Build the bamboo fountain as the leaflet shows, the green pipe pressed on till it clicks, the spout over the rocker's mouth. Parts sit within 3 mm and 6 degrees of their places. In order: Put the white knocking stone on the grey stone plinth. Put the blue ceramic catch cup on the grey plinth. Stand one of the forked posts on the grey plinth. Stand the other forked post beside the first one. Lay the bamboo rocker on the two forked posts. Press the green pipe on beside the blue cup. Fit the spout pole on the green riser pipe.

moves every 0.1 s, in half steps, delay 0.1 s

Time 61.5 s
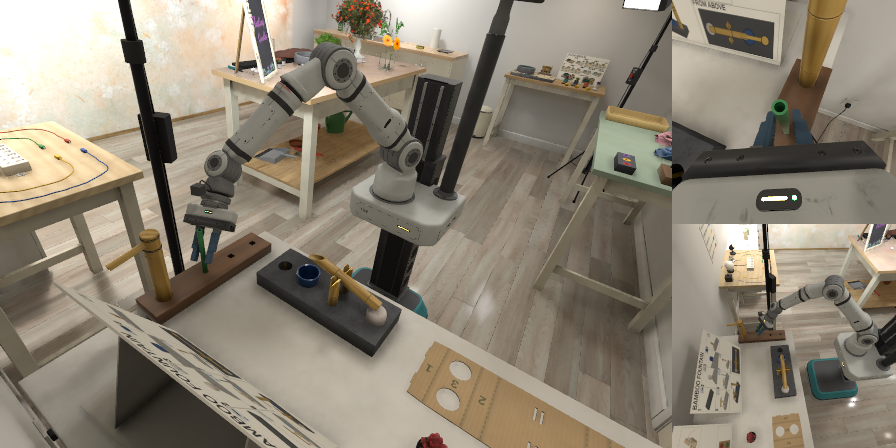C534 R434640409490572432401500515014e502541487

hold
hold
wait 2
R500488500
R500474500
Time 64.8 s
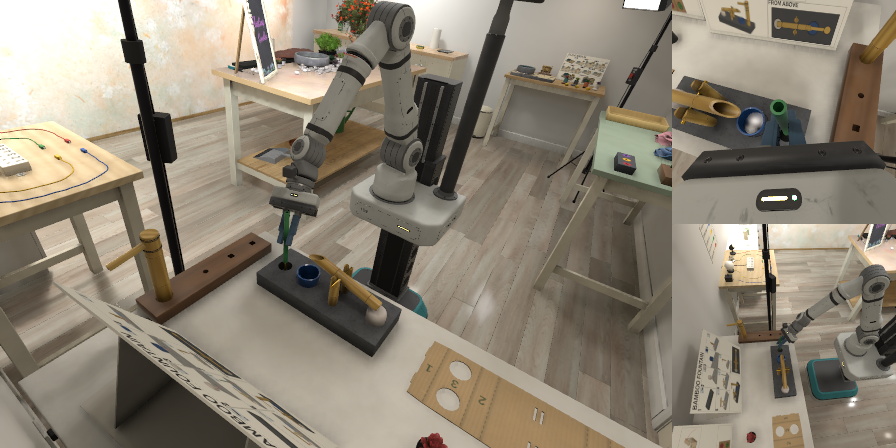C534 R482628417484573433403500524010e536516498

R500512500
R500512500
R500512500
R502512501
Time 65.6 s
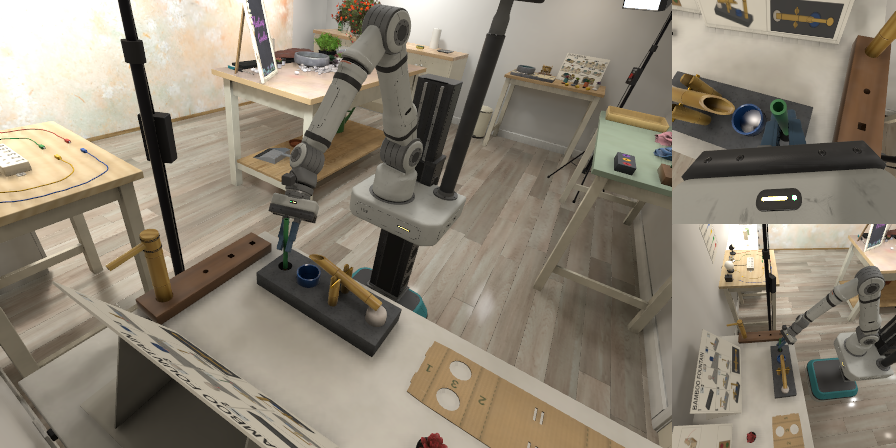C534 R482633417484573433403500524010e532518495

R500512500
R500512500
R502512501
R502512501
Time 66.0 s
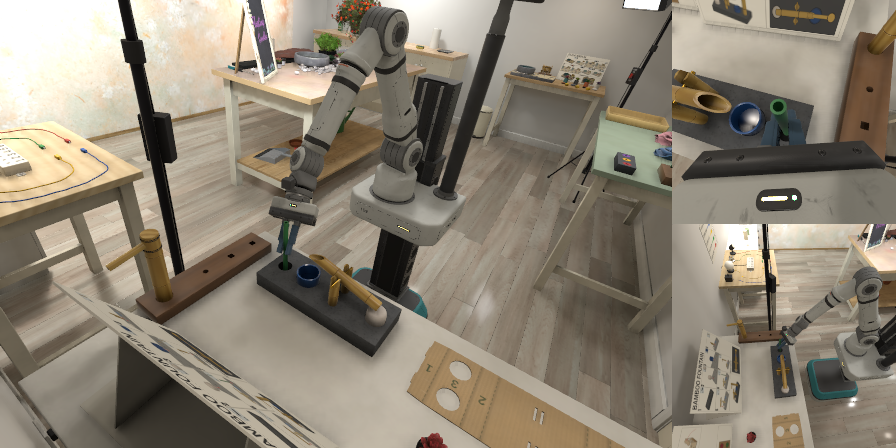C534 R482636417484573433403500524010e531519494

R500512500
R500512500
R500512500
R502512501
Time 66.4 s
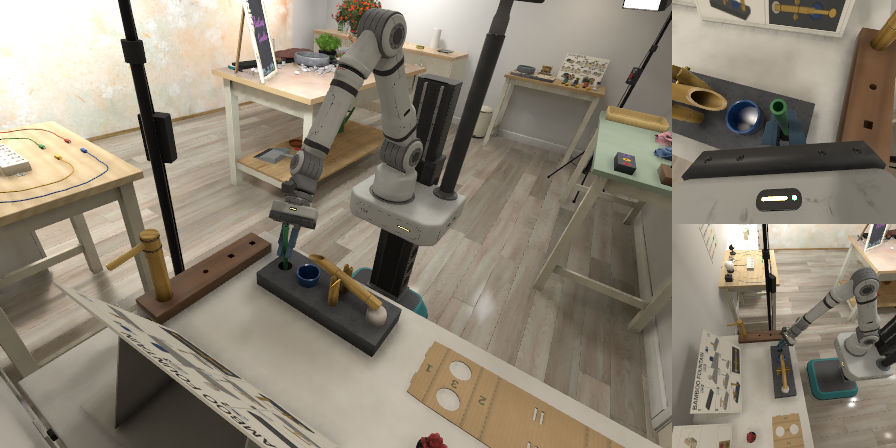C534 R482638417484573433403500524010e530520493

R502510501
R500516500
R500520500
R500522500
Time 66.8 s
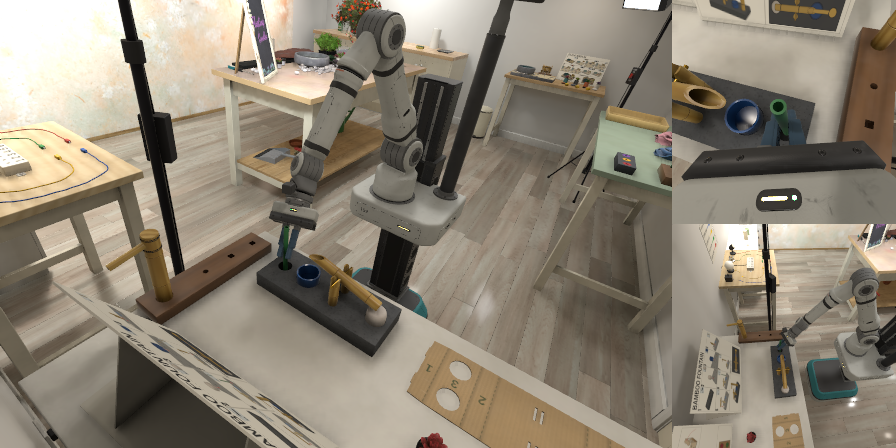C534 R482639417484572433403500524010e529521492

R501524498
R499502497501500498500
hold
R501502498502500501500
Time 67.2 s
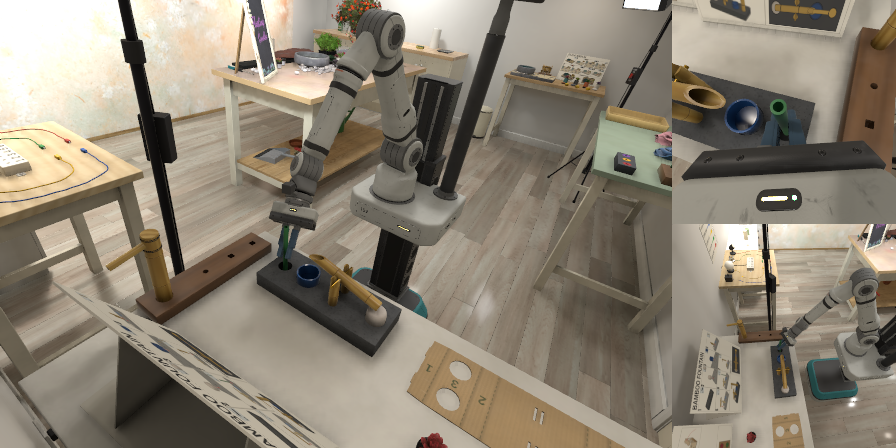C534 R482639417484572433403501524010e529521493

hold
hold
hold
R501500498
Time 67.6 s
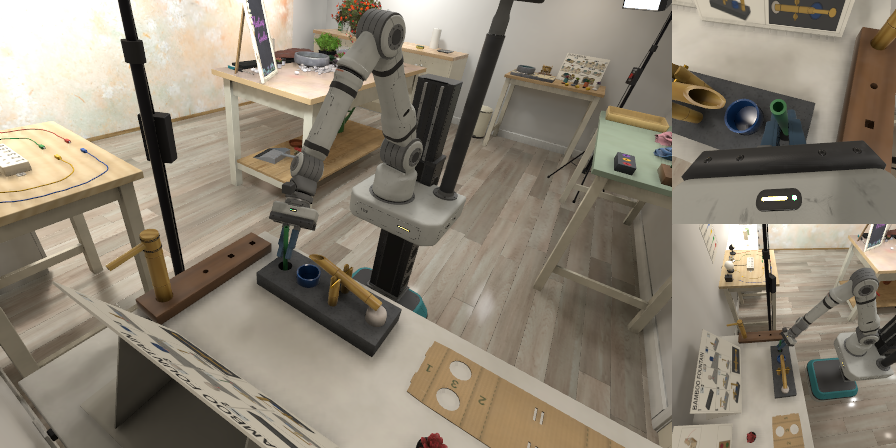C534 R482639417484572433403500524010e529521492

R501498498
R501496498
R501494498
hold
hold
R500500500
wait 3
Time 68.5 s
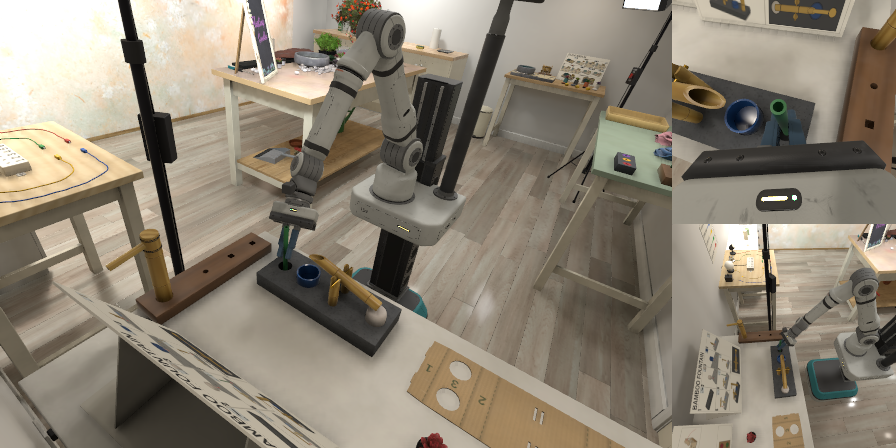C534 R482639417484572433403500524010e529520492

R500500500500500500514
hold
hold
hold
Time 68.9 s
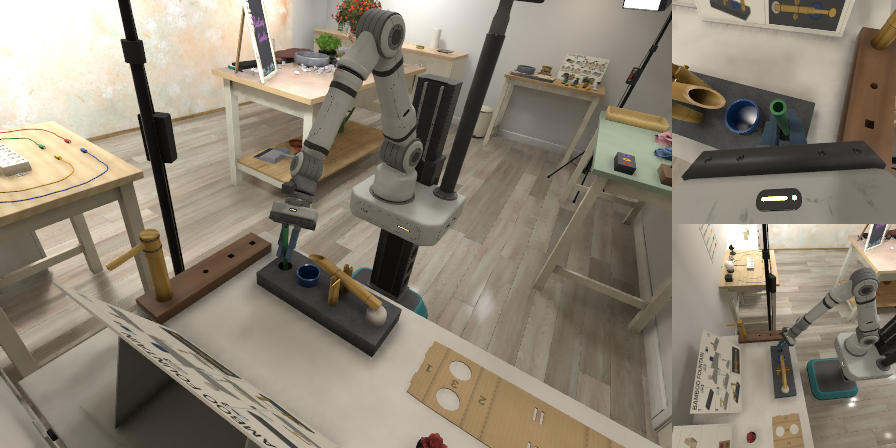C534 R482639417484572433403500524021e529521492

hold
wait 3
R502488507500500500533
R505474517
R509454535
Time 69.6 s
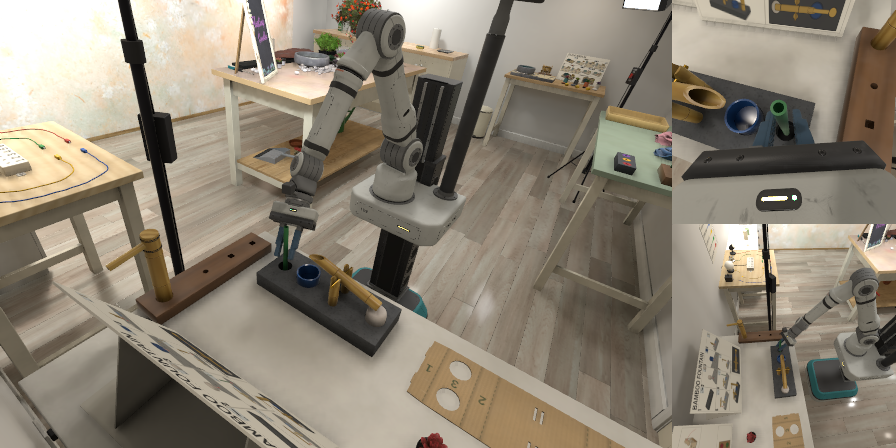C534 R482637417484572433403500524025e531519494

R509438546499502502500
R503418539495506509500
R492400523491510514500
R477394498490516518500
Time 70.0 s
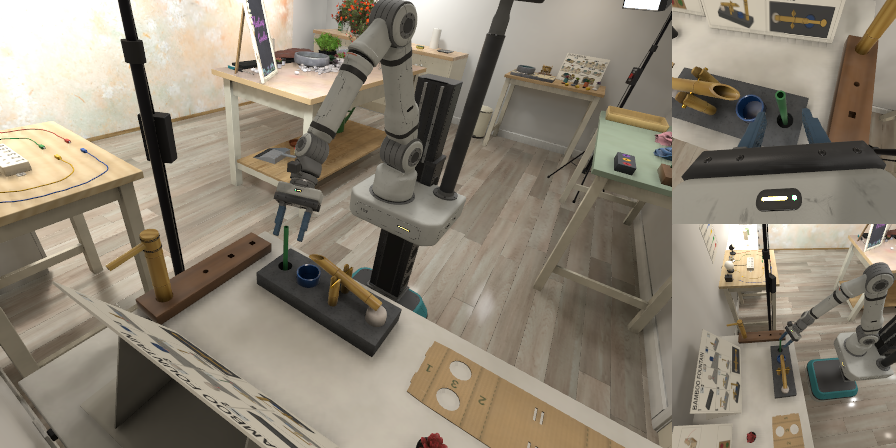C534 R483624425479570432404497526057e542512506

R460398482490520516500
R439416464492526512500
R421436453493530508500
R409462445497534503500
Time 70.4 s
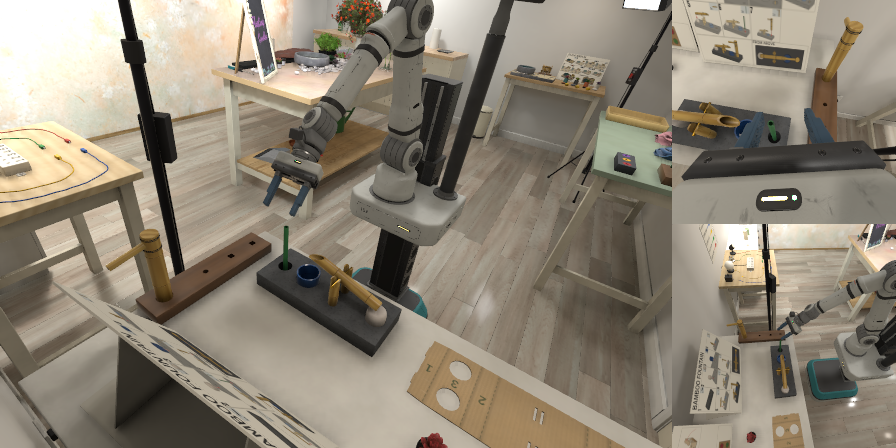C534 R474605421462563432409490541057e547510509

R405480445498538499500
R403496445499538497500
R405506445499538496500
R407518446500538494500
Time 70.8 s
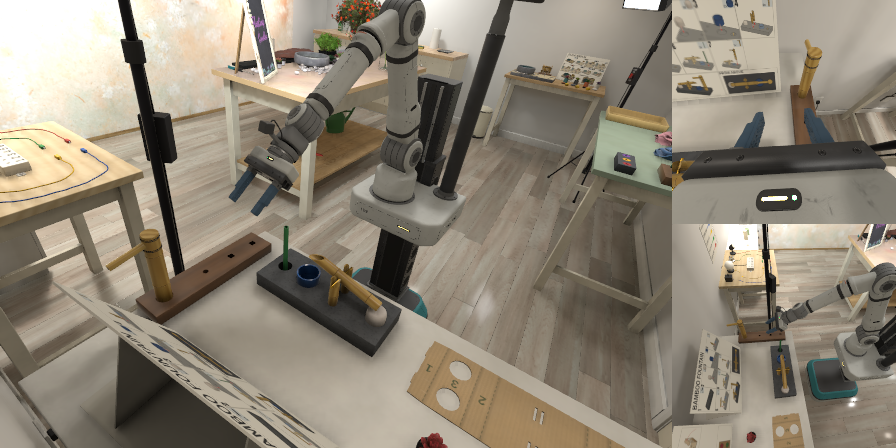C534 R458601411449562441420491560057e541514501

R408526449499538491500
R412536450500538489500
R415544453500536489500
R426548457499532491500
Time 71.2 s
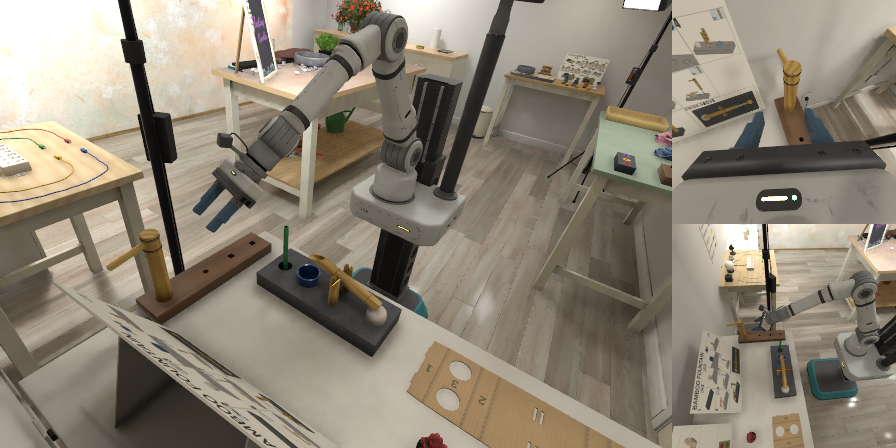C534 R439606401439566456438496579057e529523487

R439548464499528491500
R456538474500522494500
R472526484499514496500
R486512493
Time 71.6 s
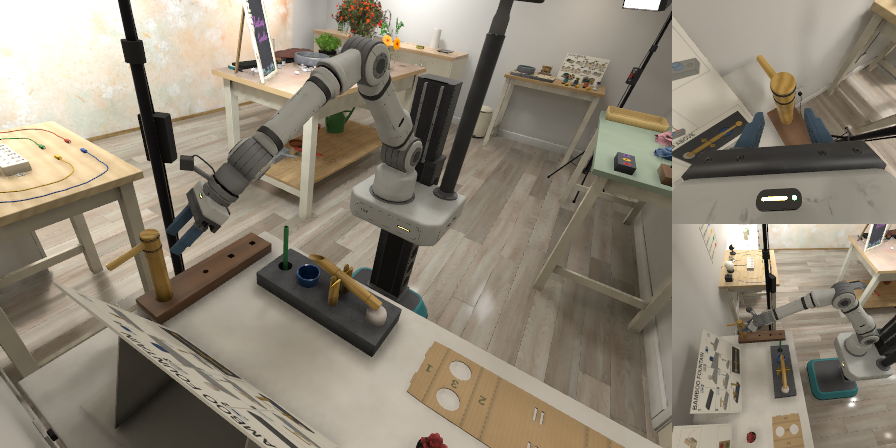C534 R426615394436570468455500589057e519535475

hold
hold
hold
hold
R491508497499502502495
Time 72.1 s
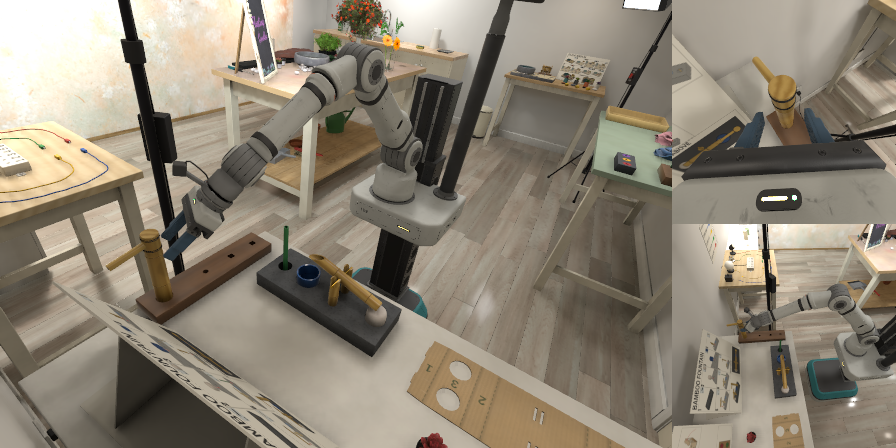C534 R424617393436570469457500590057e518537473

R481516493
R470528488
R467532486
R470530489
